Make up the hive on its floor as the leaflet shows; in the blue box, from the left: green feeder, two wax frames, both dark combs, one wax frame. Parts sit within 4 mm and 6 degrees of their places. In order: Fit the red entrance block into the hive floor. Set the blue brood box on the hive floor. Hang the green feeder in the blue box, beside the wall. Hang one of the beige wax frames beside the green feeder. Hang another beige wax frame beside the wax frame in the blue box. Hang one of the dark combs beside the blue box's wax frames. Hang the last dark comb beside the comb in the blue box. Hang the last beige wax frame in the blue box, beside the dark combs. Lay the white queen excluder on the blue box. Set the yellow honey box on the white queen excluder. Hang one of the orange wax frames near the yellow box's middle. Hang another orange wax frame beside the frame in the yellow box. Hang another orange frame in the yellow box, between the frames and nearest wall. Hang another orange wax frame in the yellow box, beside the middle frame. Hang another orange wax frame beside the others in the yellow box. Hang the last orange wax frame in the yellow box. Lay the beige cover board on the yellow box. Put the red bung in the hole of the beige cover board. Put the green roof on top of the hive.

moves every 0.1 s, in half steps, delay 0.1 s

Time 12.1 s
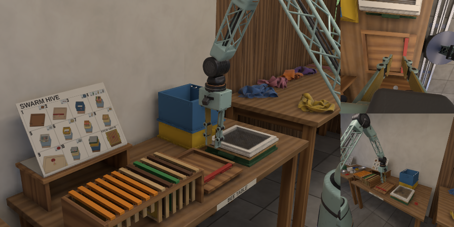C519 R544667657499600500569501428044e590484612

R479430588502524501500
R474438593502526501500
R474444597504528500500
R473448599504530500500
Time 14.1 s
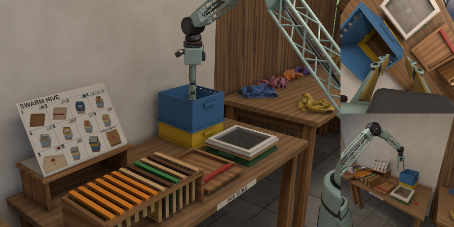C519 R525636729500600508498508400064e588501637

R504524500
R504546500
R502568501
R499586502
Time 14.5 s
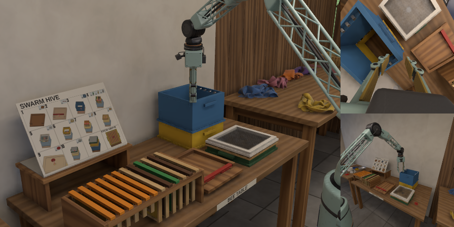C519 R525641729500600507498507400064e587503638

R500598500
R501600498
R500600500
R501588498
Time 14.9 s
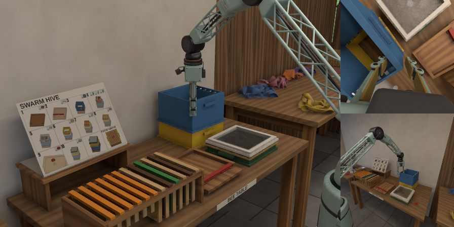C519 R525660729501600507498507400064e583510644

R498574499
R498554499
R500536500
R503520499
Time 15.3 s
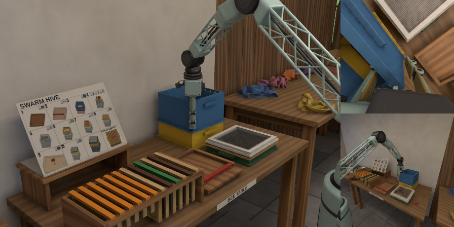C519 R525676729501600507498507400064e579518649

R500508500
hold
R500500500
R500500500500500500478
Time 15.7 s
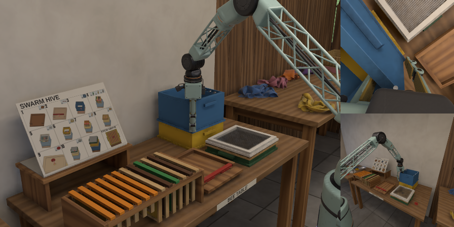C519 R525678729500600507498507400064e579519649

R500500500
hold
hold
hold
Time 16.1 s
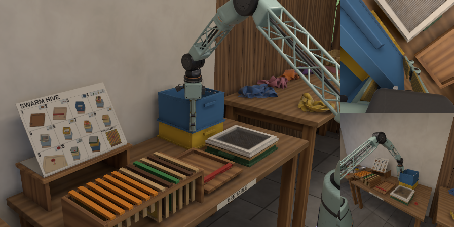C519 R525678729500600506499506400047e579519649

hold
hold
hold
R501496503512500499500
R500488500516500499500
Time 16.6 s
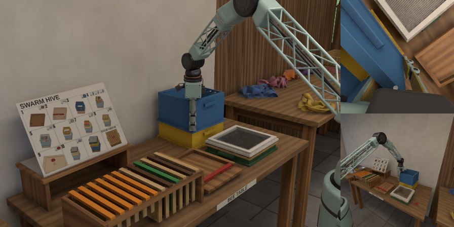C519 R525678729500600505499505400045e579520650

R501468498518496500500
R504448493516488499500
R512448481513476500500
R521468468513466500500
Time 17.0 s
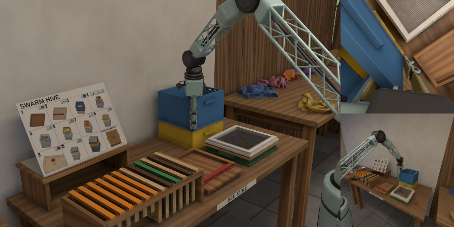C519 R526675728500600507503507400049e580516648

R534484452514462498500
R539476444513462500500
R541472438512462499500
R542474436511462501500
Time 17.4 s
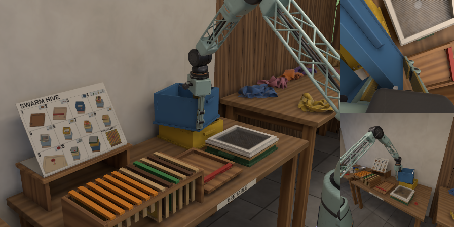C519 R532670717498600507533507406048e585508642

R543484435508464502500
R544482433507464504500
R544482433507464504500
R543482430507464504500
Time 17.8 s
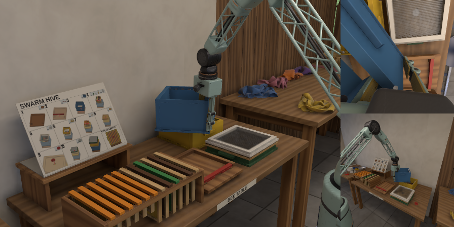C519 R541668703497600506560506420048e590498635

R543482432506464505500
R543482430503464506500
R543484432503464506500
R540488433504466509500
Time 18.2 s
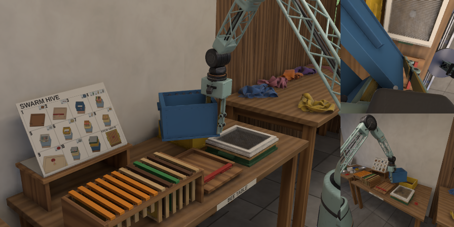C519 R551667689498600504580503441048e595490627

R539492435504464509500
R537498438502464510500
R532506442500464509500
R530516448500464509500
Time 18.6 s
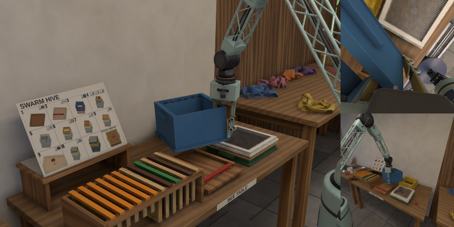C519 R559667676499600503594502466048e599485621

R525526452499464511500
R522534458498466512500
R516540470498470512500
R508542480498476512500
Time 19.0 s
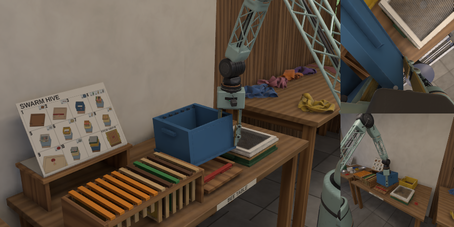C519 R564675667500600501600500493048e598485622

R504534488496482512500
R502520496498490512500
R506504501
hold
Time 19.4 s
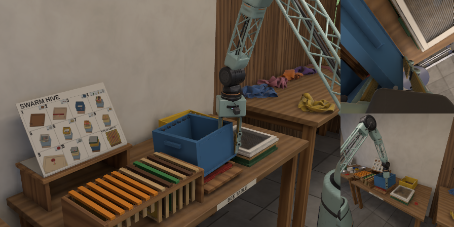C519 R564683665500600500600500507048e594490626

hold
hold
R504490500497504514500
R504490502500504518500
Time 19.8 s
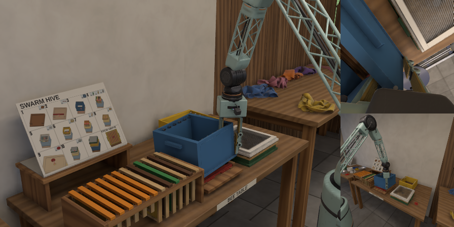C519 R565683665499600500600501507048e594490627

R507494504
R510500503498506512500
R508506502495506513500
R507506504
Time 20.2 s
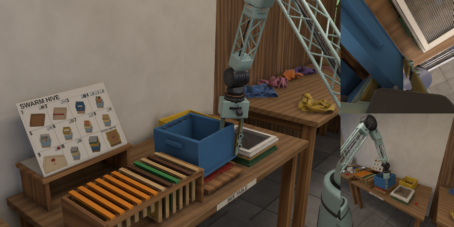C519 R564684665495600500600505507048e595490628

R511500506
hold
hold
hold
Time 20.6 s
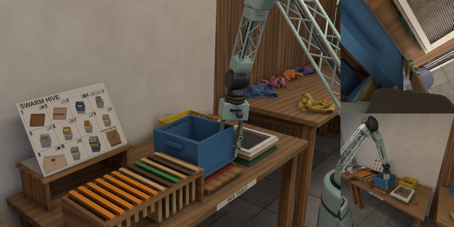C519 R564687665493600499600507507048e595492630

hold
hold
hold
R513486505499506511500
R518484505498506512500
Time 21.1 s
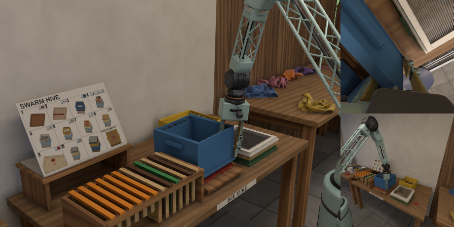C519 R564686665493600499600507507048e595492630

R521482507
R517484507
hold
hold
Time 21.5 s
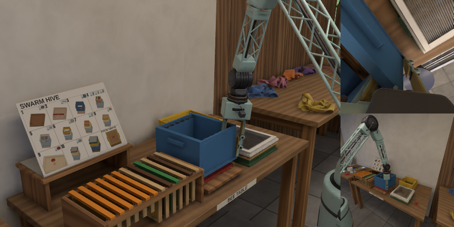C519 R566686666491600499599509506048e597491631

hold
R512490502500506504500
R512492502499506502500
R510494503499504502500
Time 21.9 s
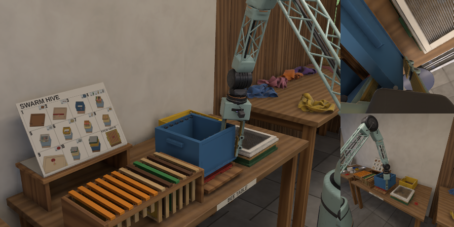C519 R565686665492600500599508506048e596492631

R511494506
R514498507499506506500
R517504507
R517502507
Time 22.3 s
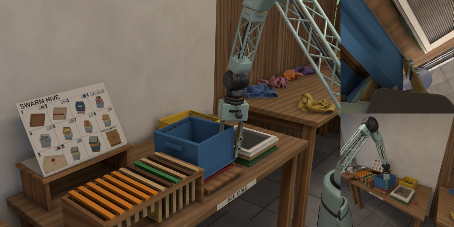C519 R564687665495600499600505507048e594493631

R520494504502506510500
R520490501
R516492504
R516496504497504510500
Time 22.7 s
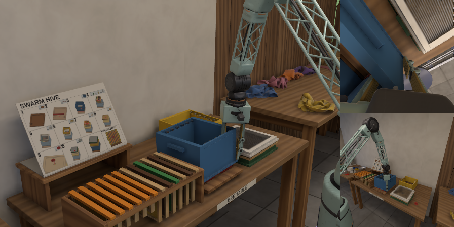C519 R567689665495600500600505506047e594494632

R512500502498502512500
R508500502
R505496503
R504492502
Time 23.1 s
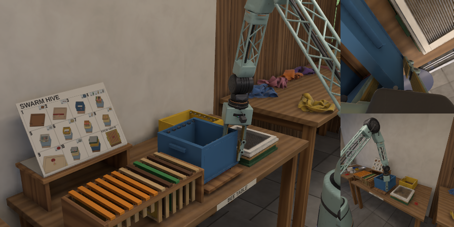C519 R568692666493600500599507507047e595495635

R504492502499502506500
R507492504
hold
hold
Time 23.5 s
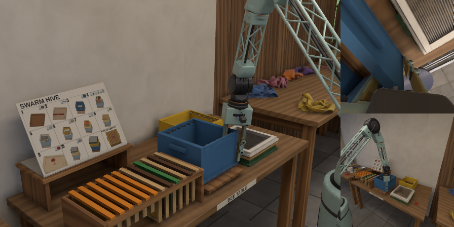C519 R568692665493600500599507508047e595496635

R506500505501504494511
R506500505
hold
hold
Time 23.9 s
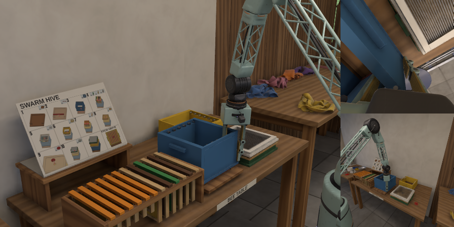C519 R568692666498600500600502507044e593496634

hold
hold
hold
hold
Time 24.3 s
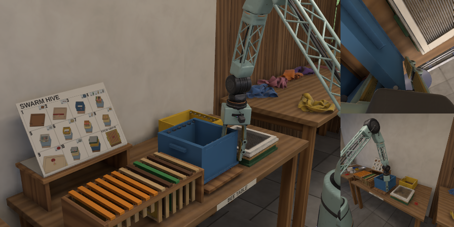C519 R568692666496600500600504506059e594496634

R501492498
R501474498
R500448500499500497500
R500422500
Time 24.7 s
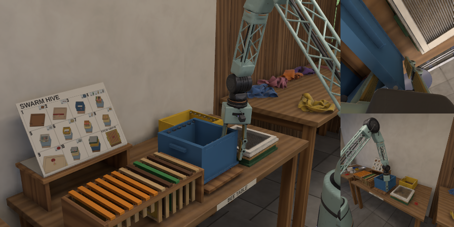C519 R568690666496600500600504506059e595494633

R500402500499500497500
R500392500500500496500
R497390501
R499390502498500495500
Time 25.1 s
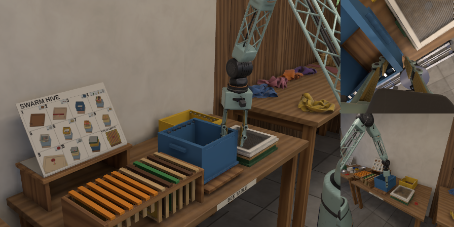C519 R568674666497600500600503506059e603482620

R486406488498498495500
R456438463497496496500
R430468440499492497500
R417486429498484499500
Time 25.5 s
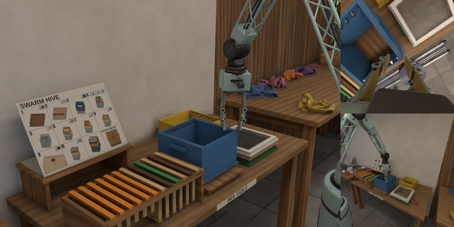C519 R566653664499600501600501507059e608473606

R415492426498478499466
R415498426497476501500
R414498423497472501500
R413500425496470503500
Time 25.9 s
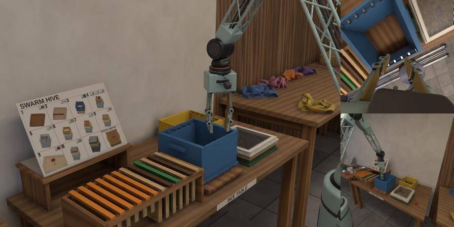C519 R548650648501600501598499520056e600472597

R413500425496470503500
R415500426496468503500
R414502423496468503500
R413506425495468504500
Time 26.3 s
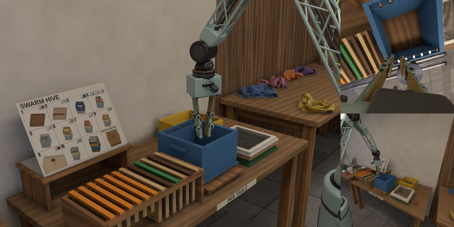C519 R530649633502600501591498541025e590474589

R413508425495470504500
R415512426496472503500
R415516426496474503500
R415522426496476503500
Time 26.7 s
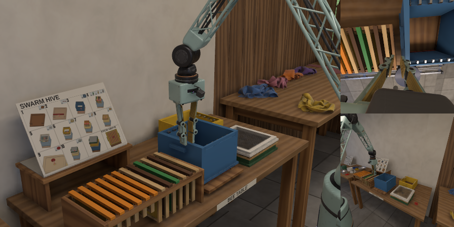C519 R513651618502600501580498560025e580477582

R416528429497480505500
R417534429497484505500
R427536437498488504500
R438536447498492504500
